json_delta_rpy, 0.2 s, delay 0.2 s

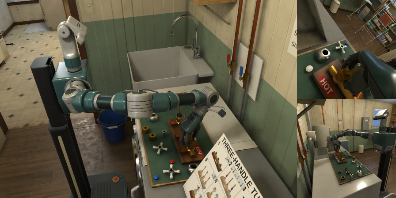R 548 -335 96, -1 0 -100, -89 -45 1, 26, tips 3 26 123, 25 66 125, 5 67 125, -10 43 56, -22 42 51. Base. Camera 296 -1163 903, 8 83 -55, 99 -13 -6

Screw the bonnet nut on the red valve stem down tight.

{"arm": {"grip": 0.35, "thumb": {"thumb_x": 1.5, "thumb_y": -4.3, "thumb_z": 0.5}, "index": {"index_x": -0.3, "index_y": 4.1, "index_z": 0.1}, "middle": {"middle_x": -0.1, "middle_y": 4.2, "middle_z": 0.2}, "ring": {"ring_x": 0.1, "ring_y": -0.6, "ring_z": 1.1}}}
